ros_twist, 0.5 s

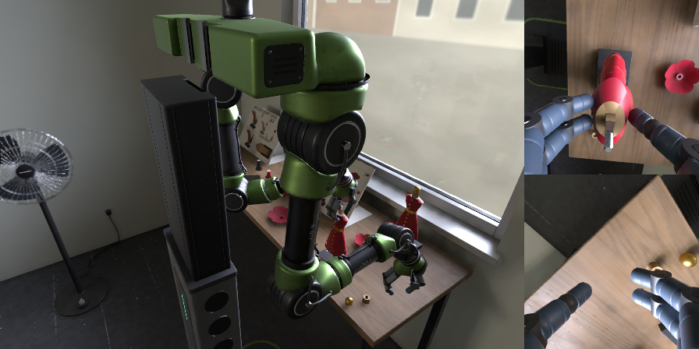R 446 -227 916, 2 10 -99, -83 56 4, 39, tips 0 -29 145, 12 28 147, -12 28 147. L 428 53 1035, -3 0 -100, 100 5 -3, 34, tips 0 25 145, 12 -26 146, -12 -26 146. Base. Camera -261 -643 1737, 41 77 -49, 88 -48 -2

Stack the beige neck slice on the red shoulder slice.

right_twist: {linear: {x: -0.071, y: 0.125, z: -0.087}, angular: {x: -0.14, y: 0.06, z: -0.38}}
right_gripper: {position: 0.039}
right_thumb: {thumb_x: 0.000, thumb_y: 0.000, thumb_z: 0.000}
right_index: {index_x: 0.000, index_y: 0.000, index_z: 0.000}
right_middle: {middle_x: 0.000, middle_y: 0.000, middle_z: 0.000}
left_twist: {linear: {x: -0.002, y: 0.085, z: 0.092}, angular: {x: 0.00, y: 0.00, z: 0.02}}
left_gripper: {position: 0.045}
left_thumb: {thumb_x: 0.000, thumb_y: 0.006, thumb_z: 0.002}
left_index: {index_x: 0.000, index_y: -0.003, index_z: 0.002}
left_middle: {middle_x: 0.000, middle_y: -0.003, middle_z: 0.002}
cmd_vel: {linear: {x: 0.000, y: 0.000}, angular: {z: 0.000}}
